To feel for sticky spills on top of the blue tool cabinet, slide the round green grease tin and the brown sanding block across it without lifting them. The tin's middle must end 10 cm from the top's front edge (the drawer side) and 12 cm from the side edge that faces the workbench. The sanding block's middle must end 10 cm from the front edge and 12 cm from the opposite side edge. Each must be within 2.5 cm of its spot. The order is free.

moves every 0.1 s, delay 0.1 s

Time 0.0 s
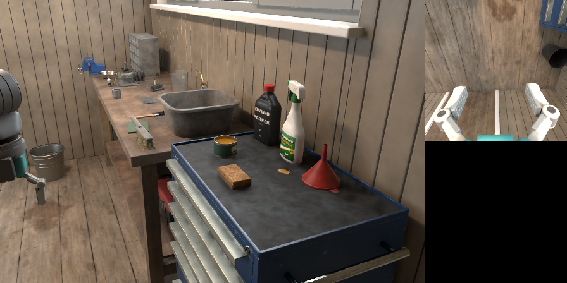C523 R416586384500600500593500536070e394537396

hold
R503500505499497498500
R508500512498491496500
R516499524496482493500
R525498537492474489500
R532496546489467487500
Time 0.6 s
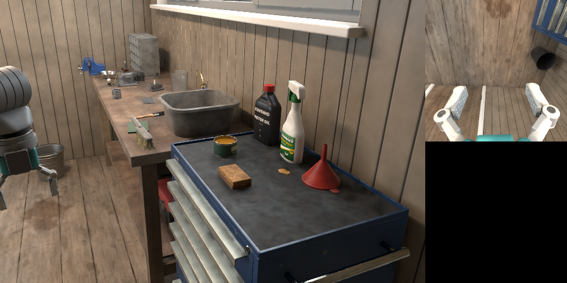C523 R422586391508600496585496553070e395537401

R535494552487463487500
R537492554485462488500
R537491554484462489500
R537491555483462491500
R537491555482463493500
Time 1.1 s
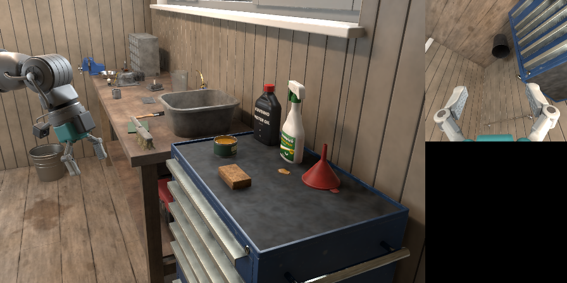C523 R441582418535592485531504595070e399537429

R537492554481464496500
R537493555481464498500
R538495555481464500500
R537496555482465502500
R537497555482466503500
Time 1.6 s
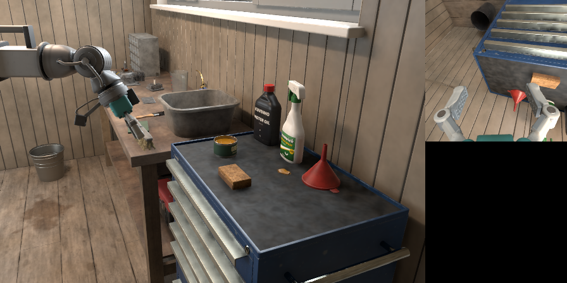C523 R461579447550585483467537587070e410537454

R537498556481466503500
R536498555481465503500
R536498555481465503500
R536498555481466503500
R537499555480466503500
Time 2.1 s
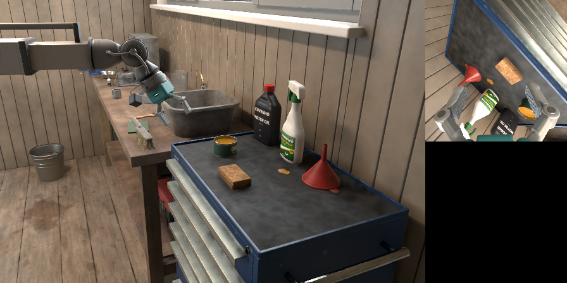C523 R479578474554583486427554541070e428537478

R536499555480466503500
R536498555480466502500
R536498554480467501500
R536498554480467501500
R536498555479467501500
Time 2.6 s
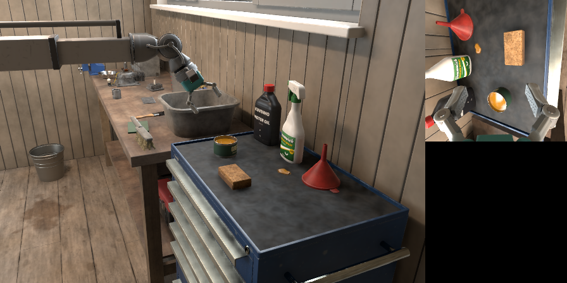C523 R499577504557581489420552470070e447537503

R536497555479467501500
R536497555479467501500
R536497555479467500500
R534498552479468500500
R532499549480471501500
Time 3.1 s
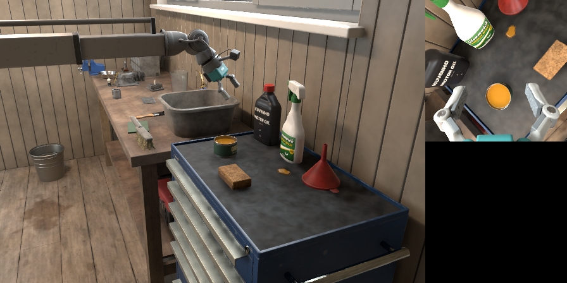C523 R521576536561579494461523411070e466537528

R526499539484477501500
R518500527490483500500
R509499514495490500500
hold
hold
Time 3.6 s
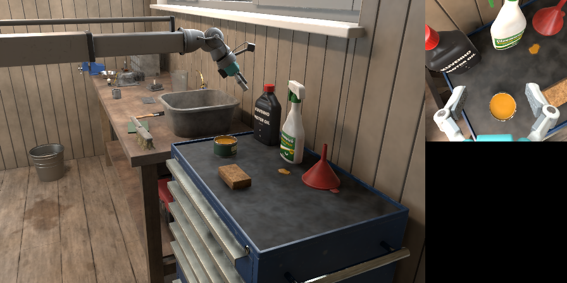C523 R531576551561579496492501400070e478537544

R500500500500500500500
hold
R500502500
R500506499e500506500
R500512499e500513500
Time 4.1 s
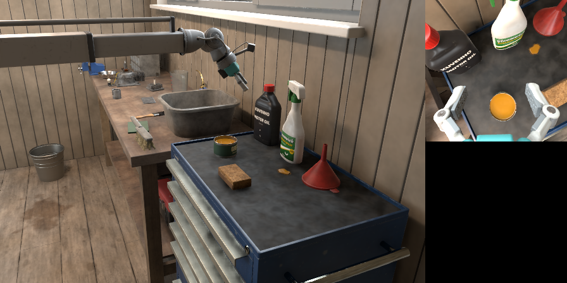C523 R531577551561579496492501400070e478538544

R500519500e500518500
R500525500e501522501
R500529500e503523501
R500528500e502523500
R500527500e501522500
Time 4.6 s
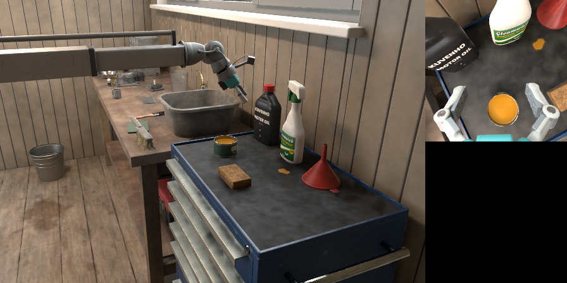C523 R531586551560580496492501400070e479547544

R500527500e501522500
R500526500e500522500
R500527500e500522500
R499526500e500522500
R500527500e500522500
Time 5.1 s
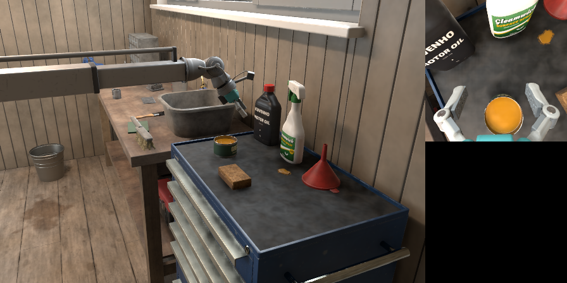C523 R531600551560580496492501400070e479560544

R500526500e500522500
R500527500e501522500
R500526500e500522500
R500524500e499522500
R500518500e497521500
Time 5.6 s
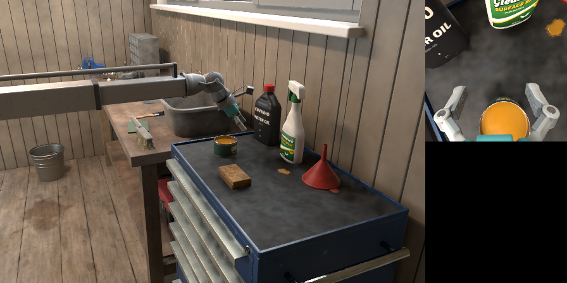C523 R531611551560580497492501400070e479572544

R499511500e498513500
hold
R500499499
hold
hold
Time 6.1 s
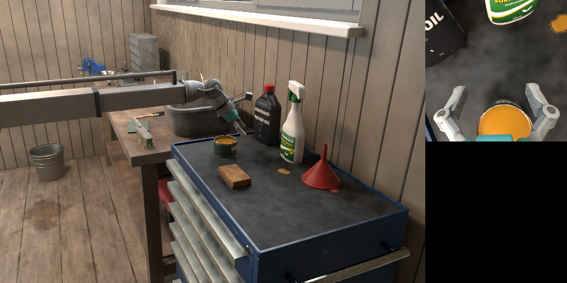C523 R531617551561579496492501400070e478578544

hold
R500501500
R500508500e500508501
R500516500e500517501
R500522500e501521501
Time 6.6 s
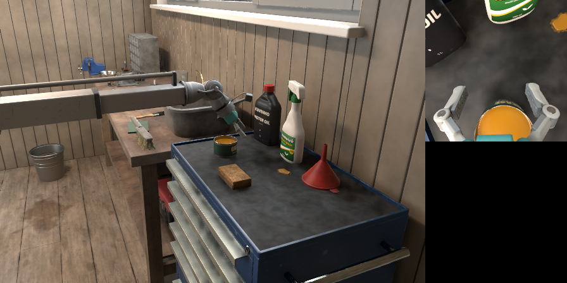C523 R531619551561579496492501400070e478579544

R500522500e500522500
R500517500e500518500
R500509500e500509500
hold
hold
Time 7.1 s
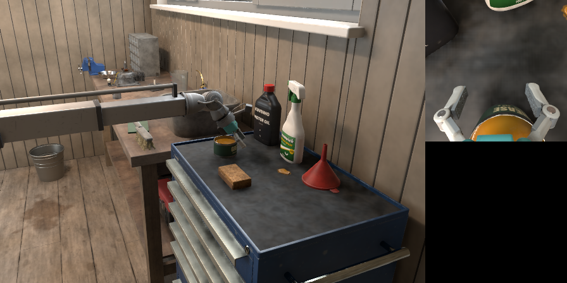C523 R532627551561579496492501400070e478589544

R493499497
R487499495
R483499495
R482500498
R479500500
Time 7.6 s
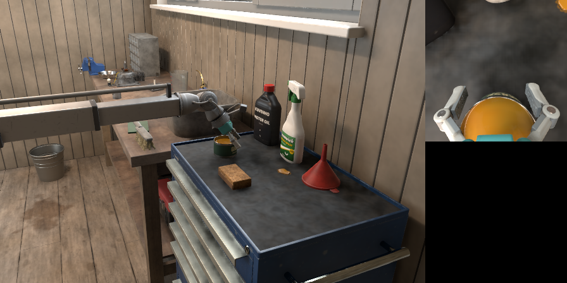C523 R526627550561579496492501400070e474588542

R476500501
R471500501
R468500501
R471500501
R478500501
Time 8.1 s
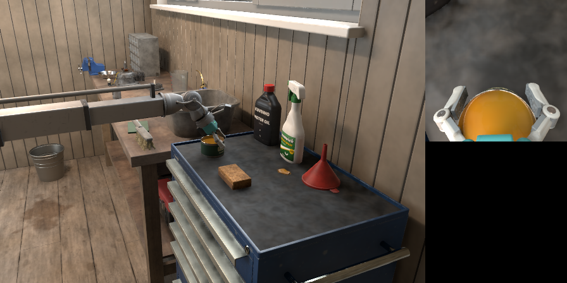C523 R513627550561579496492501400070e460588542

R489500500
R496500500
hold
hold
R501500500500503500500
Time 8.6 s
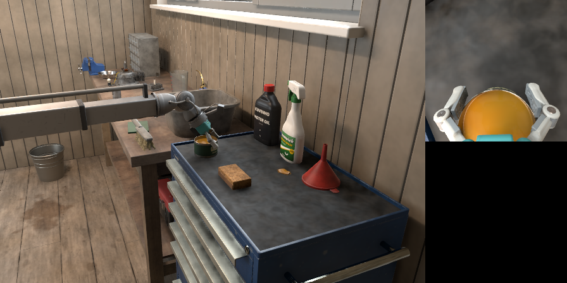C523 R507627550561579496492501400070e455589542

R502500499500506500500
R504499497500510500500
R506499493500514500500
R507500490500516500500
R506500488499517500500
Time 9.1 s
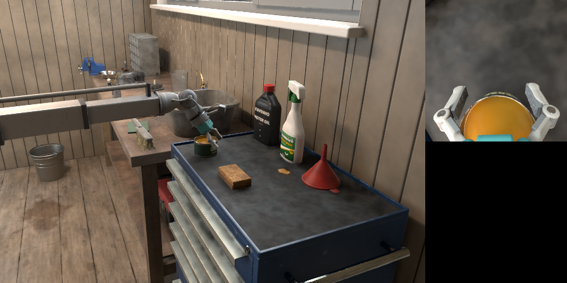C523 R509627549560579488478501402070e457588544

R506500486499518500500
R505500485500518500500
R504501484500517500500
R502500484500517500500
R501500483500517501500
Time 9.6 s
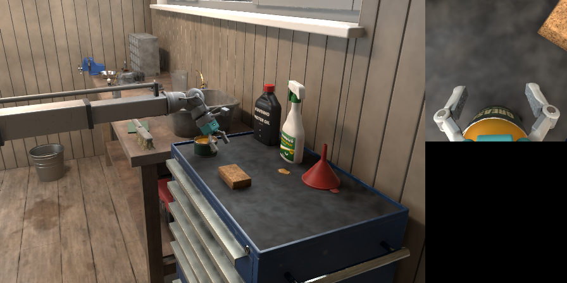C523 R511627541552579468446501416070e463588546

R501500482500517501500
R500500481499517500500
R499500480499518500500
R498500478500518501500
R498500477500517501500
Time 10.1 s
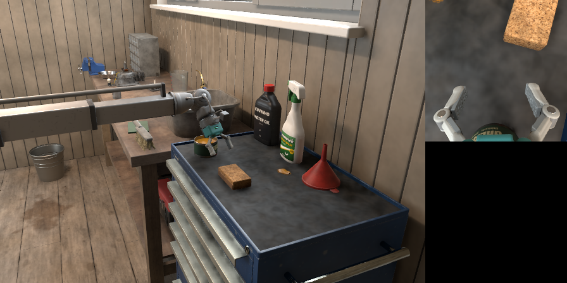C523 R511627531538579453422501438070e469589544

R499500477500516500500
R501500478500515500500
R502500481500512500500
R503500485500508500500
R502500492500504500500
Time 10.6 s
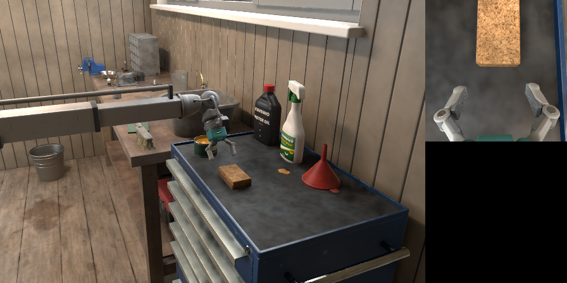C523 R511627519524580445408501460070e475588538

hold
hold
hold
R499502500
R499508500e500508501
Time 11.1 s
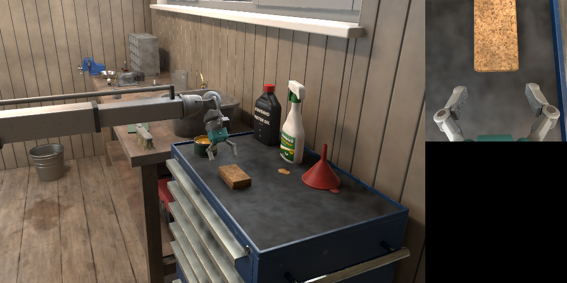C523 R512627518523580445407500462070e477588536

R500513500e501514501
R501514500e501515501
R500509500e501510501
hold
hold
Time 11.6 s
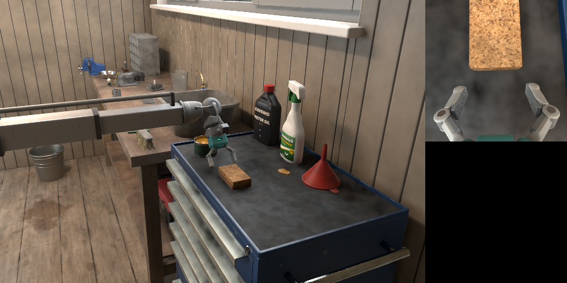C523 R512633518523580444408500462070e477594536

hold
hold
R502500494500501501500
R504500488500502501500
R507500483
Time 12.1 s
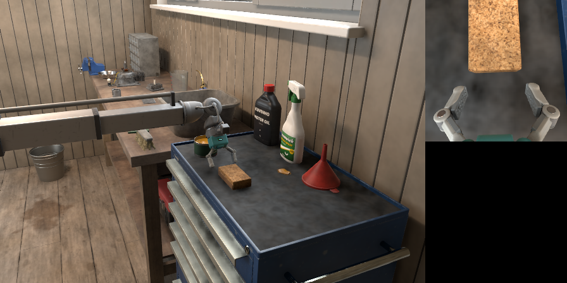C523 R512633517523580444407500462070e477594536

R508500480
R509500477
R509500477
R508500480
R507500484
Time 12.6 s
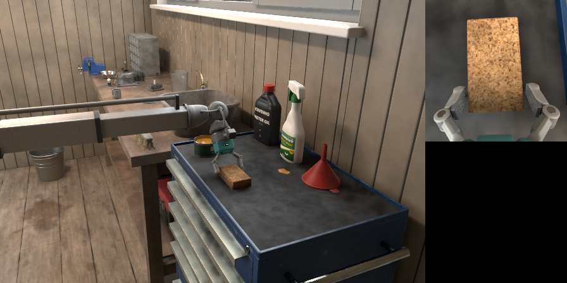C523 R516633505521580444407500464070e481594526

R504500491
hold
hold
R500500500500500500488
hold
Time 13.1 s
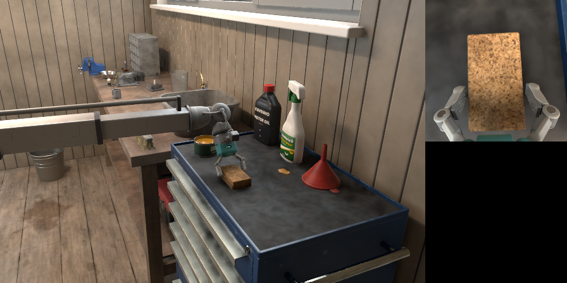C523 R518633502522580444407500464070e483594522

hold
hold
R500500500500500499494
hold
R501500496500500500500
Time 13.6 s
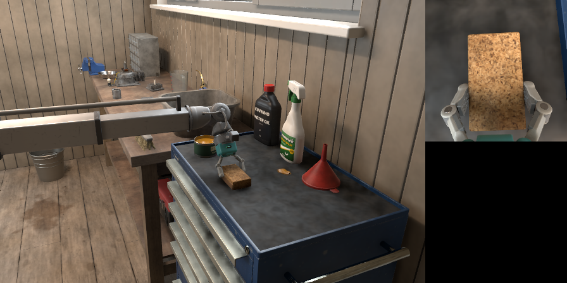C523 R518633502522580444407500464061e483594522

R504501490
R508501481501500500500
R511501473
R513501468
R514501466
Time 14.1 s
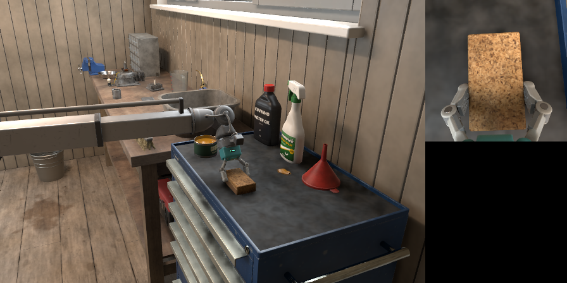C523 R521633493521580444407500464061e486594516

R514501466
R514501466
R514501465
R515501466
R515501466
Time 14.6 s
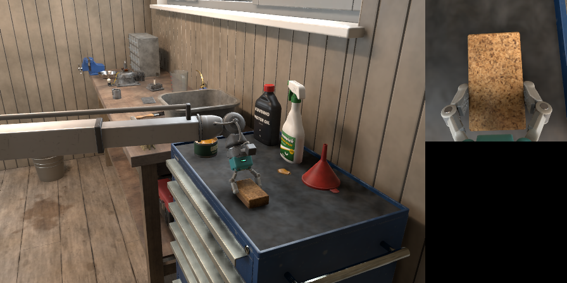C523 R527633475521580445407500464061e492594500

R514501466
R514501465
R514501466
R513501470
R511501476
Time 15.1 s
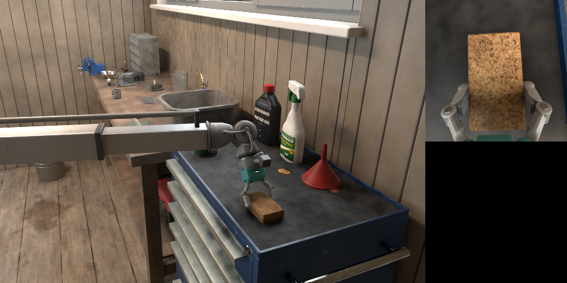C523 R534633458521581445407500464061e498594484

R507501483
R504501490
R503501496500500500510
R502501498
hold
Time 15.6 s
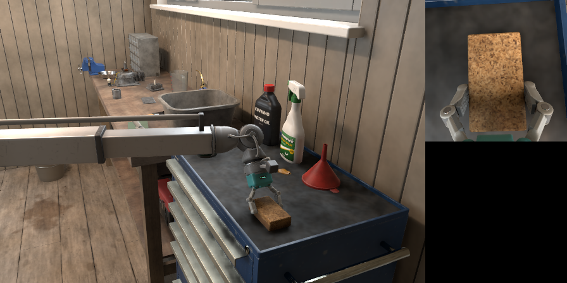C523 R537633452521581445407499464065e501594477

hold
hold
hold
R500498500
R500492500e499492500
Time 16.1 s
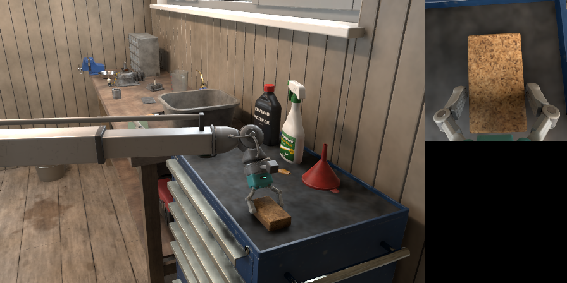C523 R537633452521581445407500464070e501594477

R500483500e499484500
R500475500e499478501
R500471500e498477502
R500472500e498477502
R500472500e498478501
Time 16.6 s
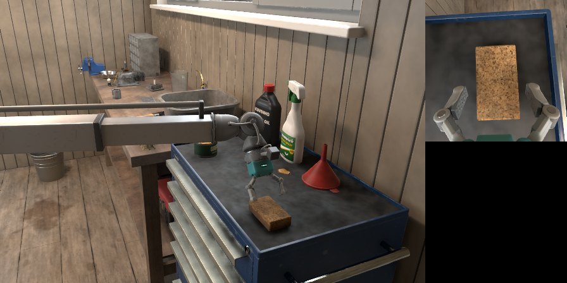C523 R537623452522580444407500464070e501585477

R500473500e499478500
R500476500e499478499
R500482500e500480497
R500490500e500489498
hold
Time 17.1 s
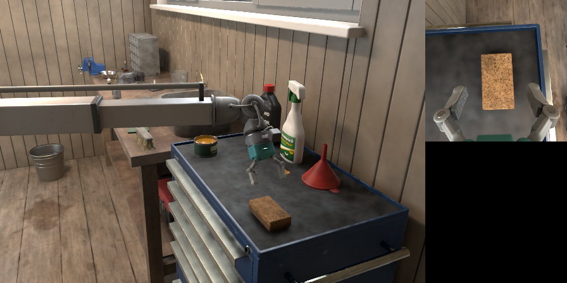C523 R537612452521581445407500464070e501573477

R500501500
hold
hold
hold
hold
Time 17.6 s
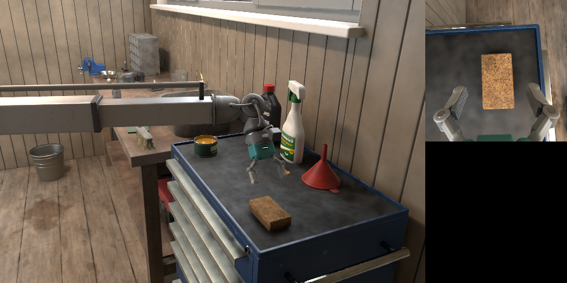C523 R537612452521581445407500464070e501573477

hold
hold
hold
hold
hold
